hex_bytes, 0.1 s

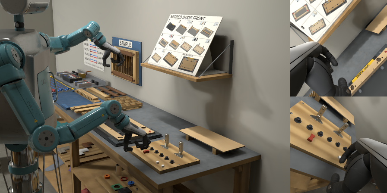R -36 604 1412, 0 100 -1, 97 0 22, 18, tips 16 24 106, 17 69 107, 7 43 73. L -165 340 1890, 0 100 0, -93 0 -37, 21, tips 16 -22 106, 17 -72 108, 7 -44 74. Base. Camera 656, 0 25 97, 100 0 0

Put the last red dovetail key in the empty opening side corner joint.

8F08B88387F97FD780C76802813805800800800800800800800800800800800800C88800800800800800800800800800800800800
